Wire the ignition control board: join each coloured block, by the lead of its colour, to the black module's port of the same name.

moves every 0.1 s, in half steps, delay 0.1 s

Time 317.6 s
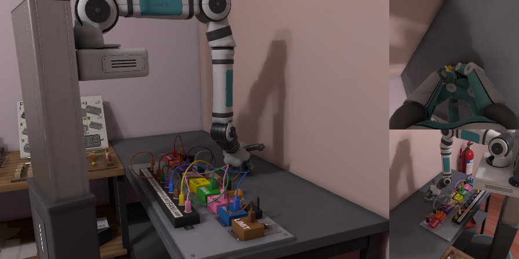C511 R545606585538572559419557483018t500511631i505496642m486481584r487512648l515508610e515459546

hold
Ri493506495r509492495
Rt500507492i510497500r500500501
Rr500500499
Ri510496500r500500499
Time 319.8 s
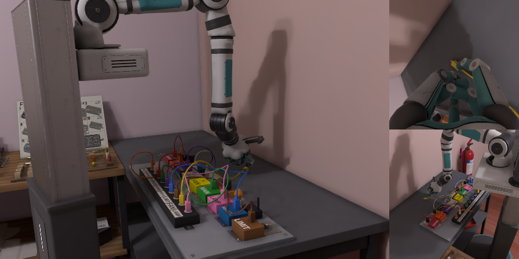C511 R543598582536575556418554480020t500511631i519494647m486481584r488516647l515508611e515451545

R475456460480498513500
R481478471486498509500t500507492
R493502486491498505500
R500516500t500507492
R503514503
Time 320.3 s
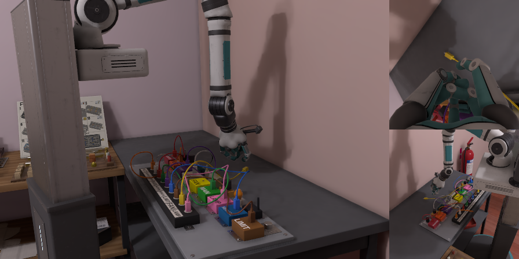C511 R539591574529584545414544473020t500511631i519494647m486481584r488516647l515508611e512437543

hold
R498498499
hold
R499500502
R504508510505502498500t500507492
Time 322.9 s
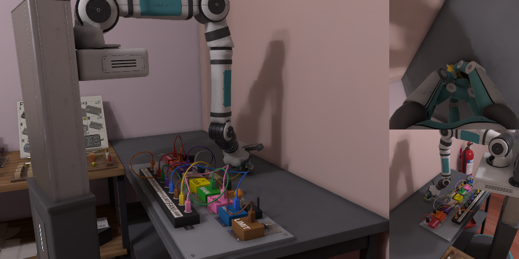C511 R546606586540572557419557486015t500511631i512495646m486481584r491510646l515508610e514459549

R497482497
R495464496
R489444489497500503500
R480430479493498508500
R472416467481490514500
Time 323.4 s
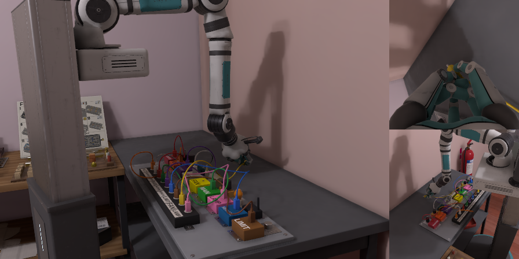C511 R544597585539573556418555485015t500511630i512495646m486481584r491510646l515508611e514452548

R464408460471480519500
R459408458459474516500
R455418456450468512500
R455432456447466509500
R456446454448468507500
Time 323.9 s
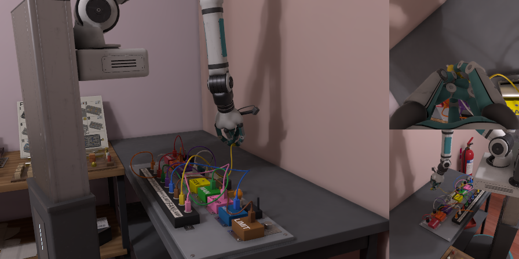C511 R534575574520592533419534453015t500511631i512495646m486481584r491510646l515508611e503420545

R452458453449470503500
R451468450447468498500
R447478449444466495500
R447486451445464493500
R450494452445462491500
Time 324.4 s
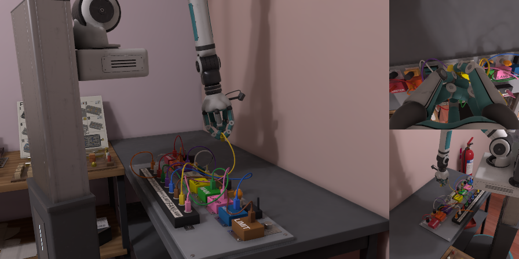C511 R521566560517598491438504422015t500510631i512495646m486481584r491510646l515508610e490406551

R451498450447460492500
R452502453450458491500
R454504454452458490500
R457508457455456488500
R457510457457454489500
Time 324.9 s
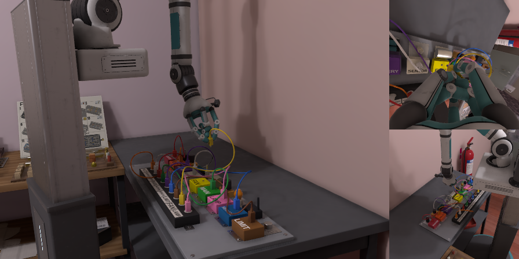C511 R509566547536584458469468410015t500511631i512495646m486481584r491510646l515508611e483411567

R460522460458452492500
R467542465460450493500
R476562473466458493500
R488574487478470496500
R496570494488484497500
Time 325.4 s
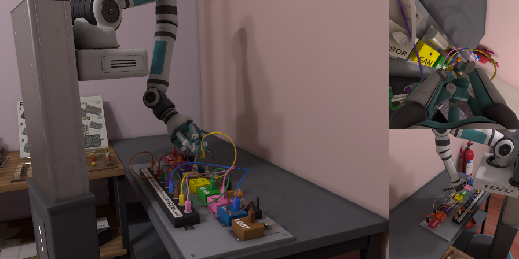C511 R501576538561564452502439421015t500511631i512495646m486481584r491510646l515508610e478435588

R498554495
R499532497
R499512497
R499502497
hold
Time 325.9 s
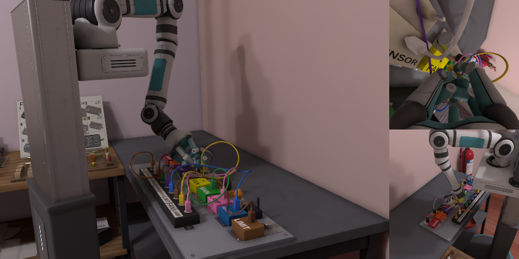C511 R501587538563562453505436423015t500511631i512495646m486481584r491510646l515508611e478451593

hold
hold
hold
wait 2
R499500497
R498506499501500503500
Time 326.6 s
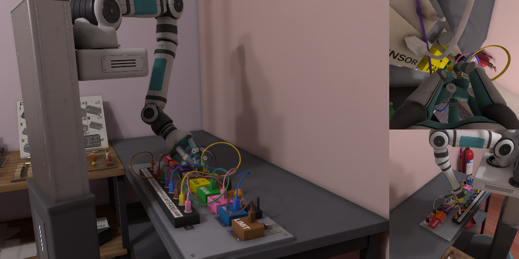C511 R501587538563562453505437423015t500511631i512495646m486481584r491510646l515508610e478451593

R498510499
R500510500
R500510500502500501500
R500510500
R498510499501500503500
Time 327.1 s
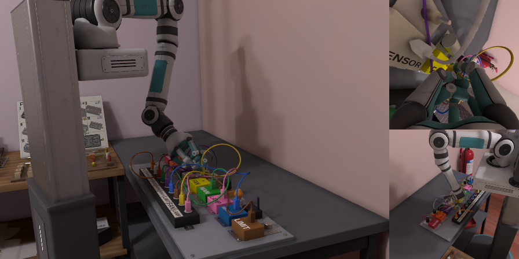C511 R501589539562563454506437422015t500510631i512495646m486481584r491510646l515508610e479452593

R499508497
R501506492
R502506490
R502504490
R501504492
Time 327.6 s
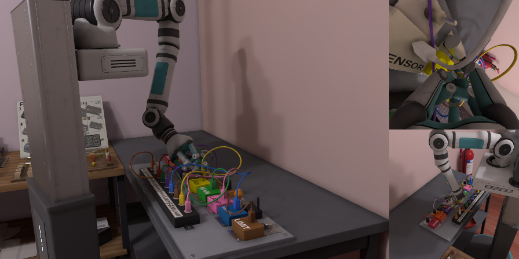C511 R501591538561564454506437422015t500511631i512495646m486481584r491510646l515508611e480454592

R500506496
R498506499504500506500
R498506499513500516500
R501508496521500523500
R502508494521500528500
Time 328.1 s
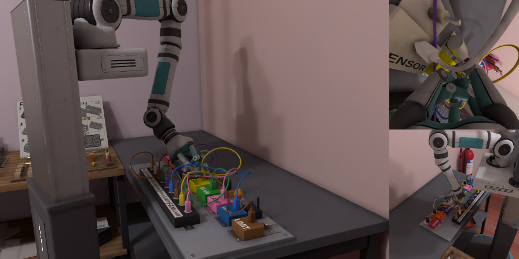C511 R501593538558569456510441420015t500511631i512496646m486481584r492511646l515508610e483453590

R501508496521500528500
R501510498521500528500
R500510496523500529500
R500510496523500529500
R501512496518500525500
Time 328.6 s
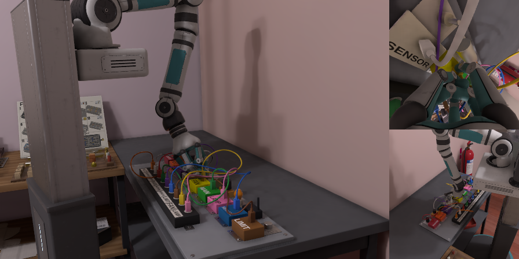C511 R501595538539587471521461411017t500512629i513497646m486481584r493512647l515508610e498442573

R501516496511500515500
R499520497507500509500
R501498498499500497500
hold
R501502498
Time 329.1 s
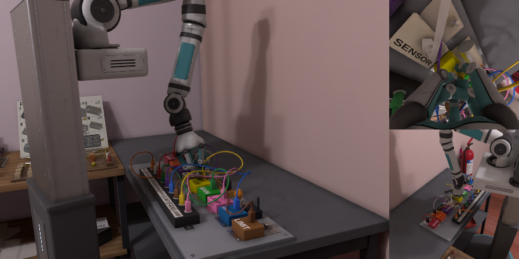C511 R501595538529593477525470408016t500512629i513496647m486482584r492512647l515508610e502438565

hold
hold
hold
R503504497
R507504494
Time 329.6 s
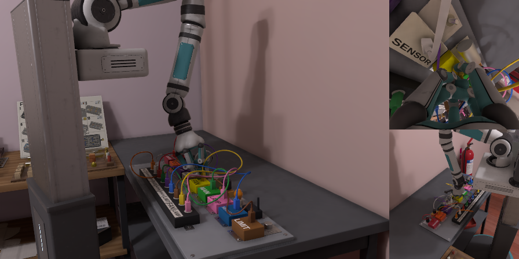C511 R501595538530592477525469408016t500512629i512495647m486481584r492511647l515508610e502438566

R506500496
R503496497
hold
hold
hold
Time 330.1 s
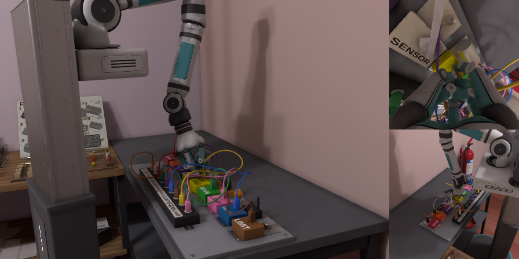C511 R501594538530593477525469408016t500512630i512495646m486481584r491510646l515508610e502438565

Ri510497500r494509500
R501498498
Ri511497500r494509500
Ri506499501
Ri500501501r501500501
Rt500507493r502498501
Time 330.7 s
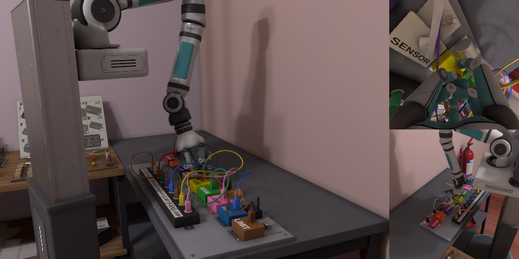C511 R501594538530593477525469408022t500511630i522492646m486481584r485519646l515508610e502437565

Ri497501500
Rr502498500
hold
Ri499501500
Rt500506492
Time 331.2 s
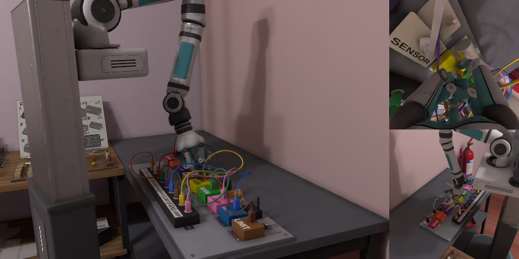C511 R501594538530592477525469408020t500512630i519493647m486481584r488516647l515508610e502437565

hold
R501498498
R496486500500498500500
R491470505500496500500
R484450509502496501500t500507493
R483434510507498503500
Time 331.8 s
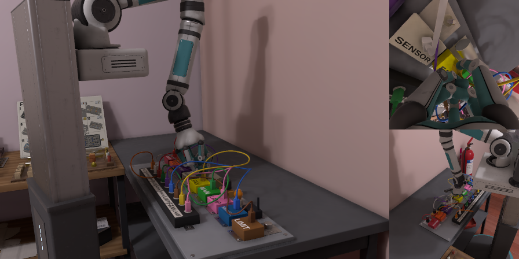C511 R501591539531592477526469408020t500511631i519494647m486481584r488516647l515508610e500434565

R487426506516516513500
R496426500525534525500
R503432497529542529500
R512438496530544532500
R523440496530544533500
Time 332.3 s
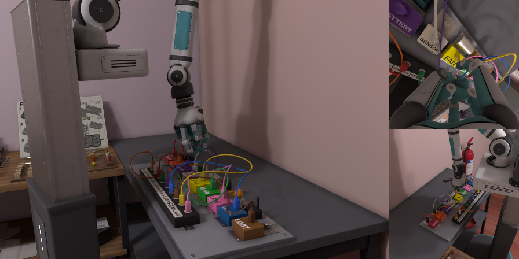C511 R498573541514598489511488401020t500510632i519494647m486481584r488516647l515508610e494410550

R535438494529542535500t500507492
R547440495528538537500t500507492
R554440494525532540500
R557444493521522534500
R552450493514512523500
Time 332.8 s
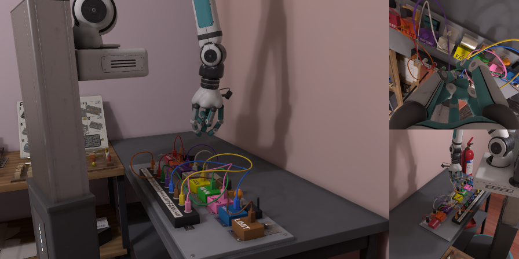C511 R507557541482597515475510404020t500511631i519494647m486481584r488516647l515508610e490399528

R539462499
R526472500503502499500
R513484501
Rt500507492
hold
